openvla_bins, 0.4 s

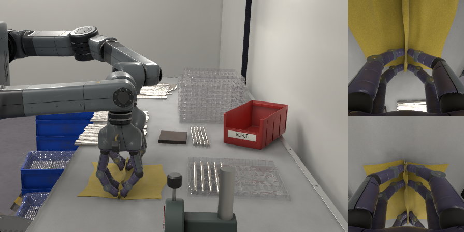R -141 188 1278, -3 97 25, -100 -3 0, 2, tips 22 -11 175, 22 10 174, -22 10 174, -22 -10 174. L -143 141 1463, -4 97 25, -100 -3 -1, 1, tips 22 11 175, 22 -9 174, -22 -11 174, -22 11 174. Camera 521, 3 -97 -25

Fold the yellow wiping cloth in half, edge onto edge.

128 120 126 128 128 128 0 128 128 128 128 128 128 128 128 128 128 129 127 128 120 126 128 128 128 0 128 128 128 128 129 127 128 129 127 128 127 127
